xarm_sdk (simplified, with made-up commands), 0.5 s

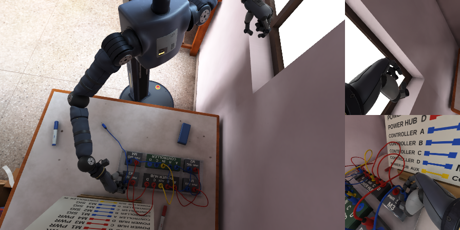R 498 -500 50, 35 65 -68, 89 -46 1, 2, tips 20 35 105, 19 58 107, 7 45 62, -11 43 55, -22 42 50. L 386 214 537, 50 0 -87, -87 0 -50, 12, tips 17 -28 106, 17 -66 108, 6 -43 74, -10 -40 66, -21 -39 60. Base. Camera 552 -450 1044, -19 34 -92, 62 77 16
right.set_servo_cartesian([497.5, -499.8, 49.9, 179.0, -47.4, 63.3])
right.set_gripper_position(17)
right.move_thumb(19.7, 34.9, 105.3)
right.move_index(18.9, 58.3, 106.9)
right.move_middle(6.6, 45.2, 62.2)
right.move_ring(-10.6, 42.9, 55.5)
right.move_little(-22.1, 42.3, 50.3)
left.set_servo_cartesian([385.9, 213.7, 537.0, -150.1, -0.1, -90.0])
left.set_gripper_position(107)
left.move_thumb(17.1, -27.8, 106.0)
left.move_index(17.3, -66.3, 108.1)
left.move_middle(6.1, -43.4, 74.5)
left.move_ring(-10.0, -40.3, 66.2)
left.move_little(-21.5, -39.2, 59.6)
base.move(0.0, 0.0, 0.0)

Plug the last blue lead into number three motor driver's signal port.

right.set_servo_cartesian([497.8, -499.6, 50.1, 178.8, -47.3, 63.8])
right.set_gripper_position(77)
right.move_thumb(19.9, 30.6, 106.4)
right.move_index(18.4, 61.8, 107.1)
right.move_middle(6.6, 44.5, 62.9)
right.move_ring(-10.8, 43.0, 55.1)
right.move_little(-21.3, 41.4, 50.8)
left.set_servo_cartesian([386.5, 212.3, 537.1, -150.0, -0.1, -90.0])
left.set_gripper_position(108)
left.move_thumb(17.1, -27.7, 106.1)
left.move_index(17.0, -66.3, 108.1)
left.move_middle(6.0, -43.1, 74.4)
left.move_ring(-10.1, -40.2, 66.6)
left.move_little(-21.0, -39.0, 60.3)
base.move(-0.1, -0.1, 0.0)
